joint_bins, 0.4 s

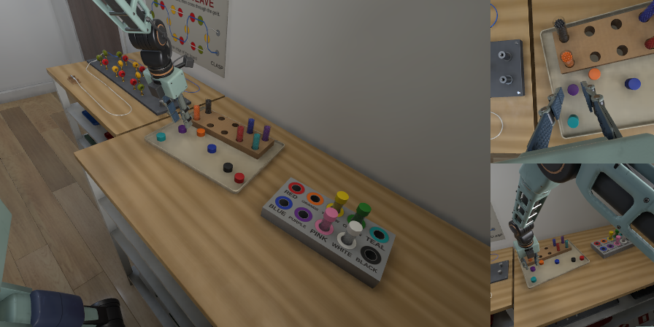R joints -53 51 -6 84 -4 28 22, 480 475 53, 27 15 -95, 51 -86 0, 43. Torso joints 369. Base. Camera 287 -248 517, 41 64 -65, 89 -45 10

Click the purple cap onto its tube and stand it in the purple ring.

128 129 128 128 128 127 128 79 128 128 128 128
